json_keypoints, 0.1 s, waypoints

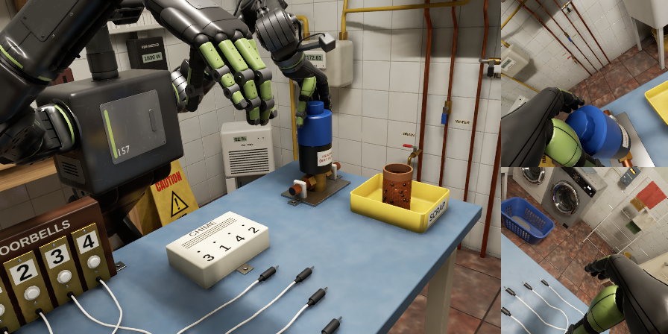R 577 -203 322, 0 0 -100, 100 0 0, 96, tips 15 -12 123, 21 106 124, 4 106 125, -13 107 122, -28 104 102. L 461 218 187, 0 0 -100, -4 -100 0, 96, tips 15 11 123, 21 -104 125, 3 -105 125, -12 -105 122, -28 -103 103. Base. Camera 888 -551 430, -59 72 -38, 80 60 -9
{"right": {"points": [577.7, -202.8, 441.8, 519.4, -202.8, 321.9, 635.4, -202.8, 321.6], "thumb": [15.0, -12.0, 123.1], "index": [21.1, 105.6, 124.2], "middle": [4.0, 106.3, 125.3], "ring": [-12.5, 106.7, 121.6], "little": [-28.1, 104.4, 102.2]}, "left": {"points": [460.7, 217.8, 307.2, 458.7, 160.4, 186.9, 463.0, 276.3, 187.4], "thumb": [15.4, 10.9, 123.2], "index": [21.0, -104.5, 124.6], "middle": [3.5, -105.0, 125.2], "ring": [-12.3, -105.4, 122.0], "little": [-27.9, -103.3, 102.9]}, "base": [0.0, 0.0, 0.000]}

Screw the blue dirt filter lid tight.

{"right": {"points": [578.4, -201.9, 441.5, 520.1, -202.0, 321.7, 636.1, -201.9, 321.4]}, "left": {"points": [461.8, 220.8, 307.2, 498.7, 176.9, 186.8, 423.8, 265.5, 187.5], "thumb": [15.5, 11.0, 123.2], "index": [21.0, -105.5, 124.0], "middle": [3.6, -105.7, 125.0], "little": [-28.0, -103.2, 103.2]}, "base": [0.0, -0.1, -0.001]}
